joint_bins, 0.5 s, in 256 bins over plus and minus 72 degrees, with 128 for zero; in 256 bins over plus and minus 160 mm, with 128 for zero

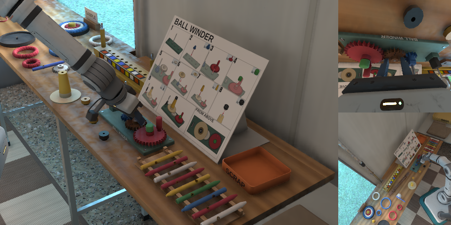R joints 11 17 117 51 34 -92, 590 -1 45, 42 36 -83, -65 76 1, 33. Torso joints 322. Base. Camera 536 -1147 745, 11 85 -51, 99 -13 0

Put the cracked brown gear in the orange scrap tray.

128 127 127 126 129 131 34 128 128 128 128
